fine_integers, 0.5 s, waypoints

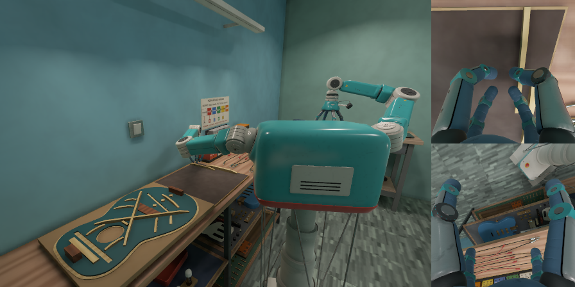R 372 -195 345, 0 0 -100, 0 100 0, 126, tips 0 -73 123, 72 0 123, 0 72 123, -72 0 123. L 465 574 69, -1 0 -100, 94 33 -1, 26, tips 0 20 124, 19 0 123, 0 -20 124, -20 0 123. Base. Camera -768 257 556, 95 14 -28, 14 -99 -2
37174,-19525,34546,-14,-31392,-18,12610,0,-7256,12321,7239,0,12327,0,7239,12327,-7238,0,12328,46469,57434,6896,-18178,-25572,130,2622,0,1980,12354,1947,0,12339,0,-1982,12354,-1960,0,12328,0,0,0

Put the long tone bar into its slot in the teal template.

37150,-19531,34552,-12,-31377,-18,12610,0,-7253,12323,7235,0,12329,0,7235,12329,-7235,0,12329,49778,56987,6660,-18194,-25611,13,2593,0,1985,12353,1937,0,12337,0,-1994,12351,-1970,0,12324,21,5,-1
